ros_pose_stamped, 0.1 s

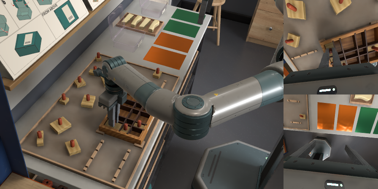R 482 -202 261, 0 0 -100, 0 -100 0, 128. L 627 448 57, 0 0 -100, -13 -99 0, 14. Base. Camera 251 1202 953, 25 -70 -66, -91 -40 8
right_pose: {position: {x: 0.4817, y: -0.2017, z: 0.2612}, orientation: {x: 1.000, y: 0.000, z: -0.001, w: 0.000}}
right_gripper: {position: 0.1280}
left_pose: {position: {x: 0.6266, y: 0.4481, z: 0.0569}, orientation: {x: -0.998, y: 0.063, z: 0.001, w: 0.001}}
left_gripper: {position: 0.0136}
base: {forward: 0.0000, left: 0.0000, turn_left: 0.000}

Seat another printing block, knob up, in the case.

right_pose: {position: {x: 0.4817, y: -0.2015, z: 0.2613}, orientation: {x: 1.000, y: 0.000, z: -0.001, w: 0.000}}
left_pose: {position: {x: 0.6264, y: 0.4481, z: 0.0564}, orientation: {x: -0.998, y: 0.063, z: 0.001, w: 0.001}}
left_gripper: {position: 0.0236}
